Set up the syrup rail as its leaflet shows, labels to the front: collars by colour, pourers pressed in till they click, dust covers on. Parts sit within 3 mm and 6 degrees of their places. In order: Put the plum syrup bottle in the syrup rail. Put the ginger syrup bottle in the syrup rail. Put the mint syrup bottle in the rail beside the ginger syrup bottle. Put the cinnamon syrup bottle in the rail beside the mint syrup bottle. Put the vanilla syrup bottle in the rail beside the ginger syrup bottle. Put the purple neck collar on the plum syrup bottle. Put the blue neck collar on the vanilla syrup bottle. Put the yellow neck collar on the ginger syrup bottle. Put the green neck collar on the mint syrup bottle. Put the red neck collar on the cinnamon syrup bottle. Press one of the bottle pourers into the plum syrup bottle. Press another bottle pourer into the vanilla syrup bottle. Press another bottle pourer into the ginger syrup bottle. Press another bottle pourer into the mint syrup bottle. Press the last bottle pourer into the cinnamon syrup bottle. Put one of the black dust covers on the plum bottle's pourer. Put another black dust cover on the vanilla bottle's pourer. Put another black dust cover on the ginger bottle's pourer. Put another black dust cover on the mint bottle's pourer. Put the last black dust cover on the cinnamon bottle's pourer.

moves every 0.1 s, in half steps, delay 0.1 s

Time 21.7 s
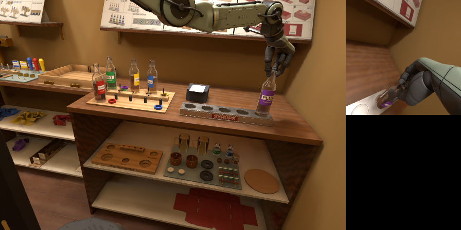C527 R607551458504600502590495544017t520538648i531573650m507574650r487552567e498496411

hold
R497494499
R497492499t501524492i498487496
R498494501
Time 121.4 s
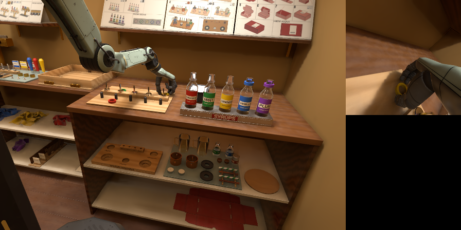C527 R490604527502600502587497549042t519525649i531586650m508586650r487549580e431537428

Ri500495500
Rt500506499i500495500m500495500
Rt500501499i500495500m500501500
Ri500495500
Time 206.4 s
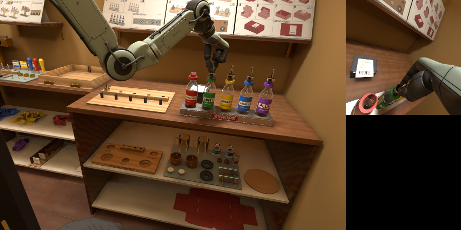C527 R544552470505600503583494555000t520546648i522568650m508554575r487552567e455537408

hold
hold
R501512502t502510497i502490497
R501506502t501503499i501497499
R501502502t500499500i500501500
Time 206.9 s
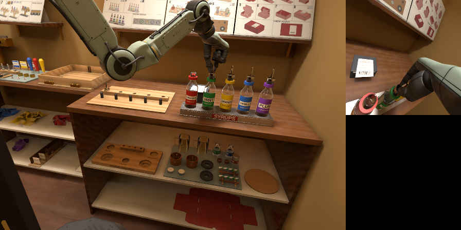C527 R544552470504600503583495555000t520546648i522568650m508554575r487552567e455537408

R500498500
Rt500499500i499501500
R500498500
Rt500498500i499503500
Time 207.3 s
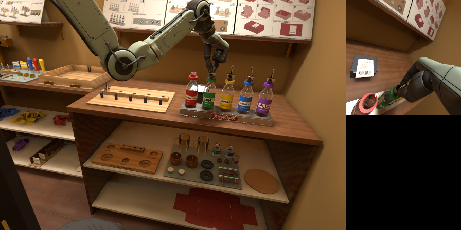C527 R544552470504600503583495555000t520543649i521570650m508554575r487552567e455537409

Rt500492500i499507500m500498503r500498504
Rm500499505r500498506
Rt500495500i500504500m500499510r500499506
Ri500501500r500499507
R500490500m500500504r500499506
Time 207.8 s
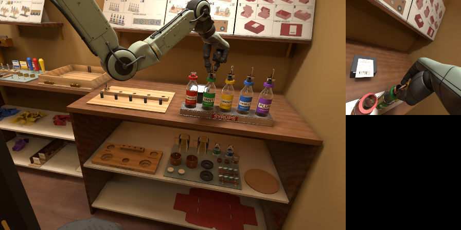C527 R544552470504600503583495555009t519536649i521577650m508552583r487550573e455537409

R500476500m500500503r500498505
R500464500m500500503
R498456501
R479462508m500500503r500500501
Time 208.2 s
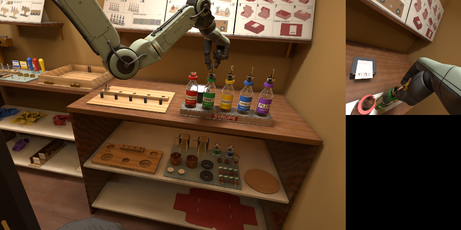C527 R544546470504600503583495555009t519536649i521577650m508552588r487548579e457535410

R455476517
R432496526
R414510532
R406520537498498501500
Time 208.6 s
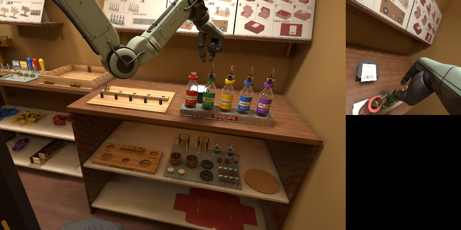C527 R533542475504600503583494555009t519536649i521577650m508552590r487548580e450538411

R406526537
R409528535500498500500
R409528535
R409530535
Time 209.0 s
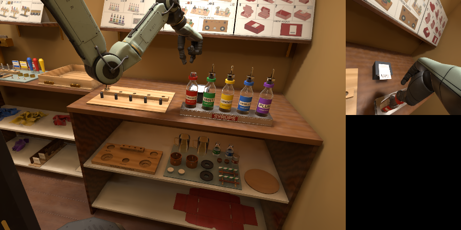C527 R512548482505600503583494556009t519536649i521577650m508552590r487548580e437543410

R409530535499498503500
R407530536
R407530536500498500500
R409530535500498500500
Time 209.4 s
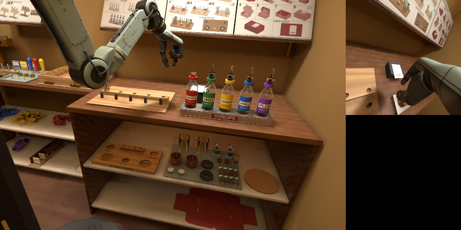C527 R491554490505600503582495557009t519536649i521577650m508552590r487548580e427546407

R409528535501498502500
R409530535
R409530535501498502500
R409530535
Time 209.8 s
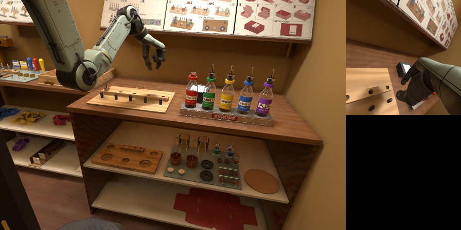C527 R471561498505600503581494558009t519536649i521577650m508552590r487548580e419548405

R409530535498498501500
R409530535
R407530536501498502500
R407528536
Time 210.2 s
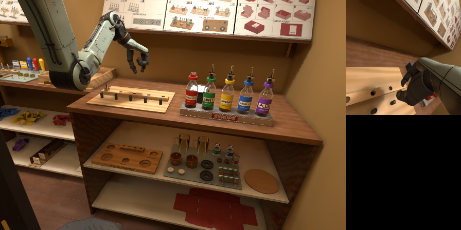C527 R450568506505600503581495559009t519536649i521577650m508552590r487548580e414548406

R409528535501498502500
R409530535
R409530535501498502500
R409530535
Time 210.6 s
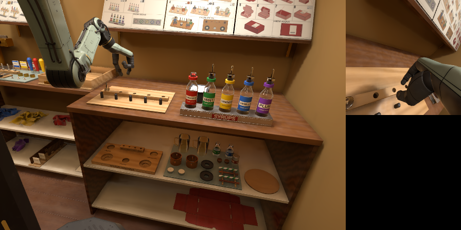C527 R429574514505600503580494559009t519536649i521577650m508552590r487548580e409547410

R411532534500498500500
R416534531
R424532528499498503500
R447534520
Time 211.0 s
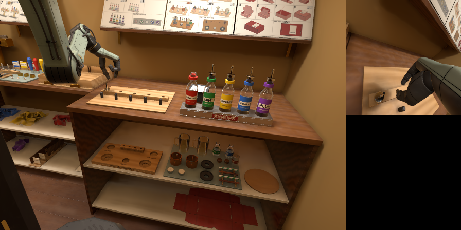C527 R410582521505600503580494560009t519536649i521577650m508552590r487548580e403544417

R476538510501498502500
R492542502
R500542500
R502536499
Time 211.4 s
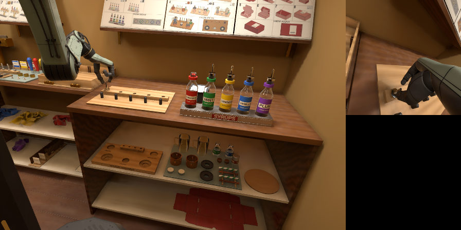C527 R404589523505600503579495561009t519536649i521577650m508552590r487548580e402544417

R502528499
R500516500
R500506500
hold
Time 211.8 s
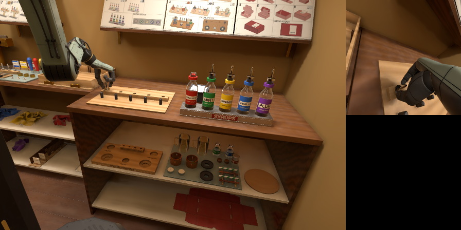C527 R404596523504600503579495561009t519536649i521577650m508552590r487548580e403544417

hold
Rt500501500
Rt500504500i500496500
Rt500505500
Rt500505500i500495500
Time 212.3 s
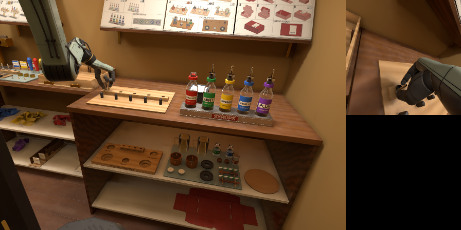C527 R404596523504600503579495561005t520539649i521574650m508552590r487548580e403544417

Rt500505500i501495500
Rt500504500i501495500
Rt500505500i501495500
Rt500502500i501495500
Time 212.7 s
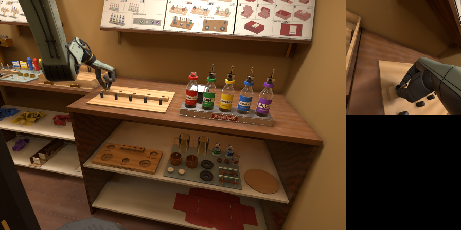C527 R404596523504600503579495561000t520544649i522569650m508552590r487548580e403544417

Rt500504499i500496499m500500499r500500499
Rt501509496i501491496m500500497r500500497
Rt501514495i502487495m500499496r500500496
Rm500500496r500500496
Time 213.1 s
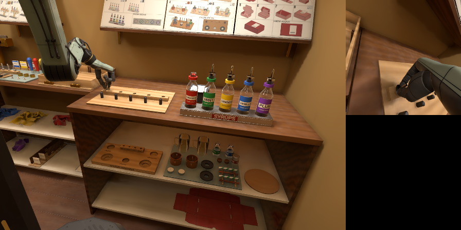C527 R404596523504600503579495561000t520545648i522567650m508552587r487548577e403544417

Rt501514496m500500496r500500497
Rt502513496i502487495m500500496r500500497
Rm500500496r500500497
hold
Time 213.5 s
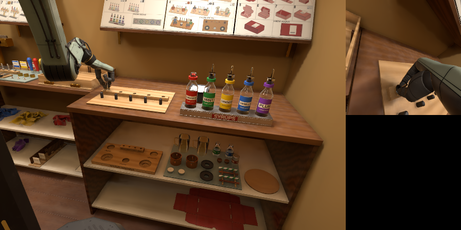C527 R404596523504600503579495561000t519546648i522567650m508552582r487548573e403544417

R500490500m500500496r500501497
R500476500
R503464498m500500497r500501497
R510460494m500501498r500501498
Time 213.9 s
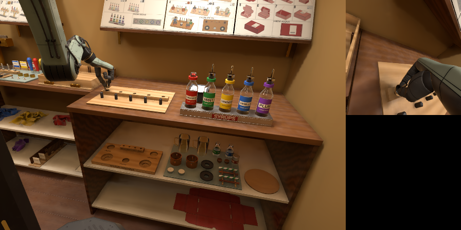C527 R404592523504600503579495561000t519545648i522567650m508552579r487549570e403544417

R533458485
R559460477m500501498r500502499
R577462469
R585462464
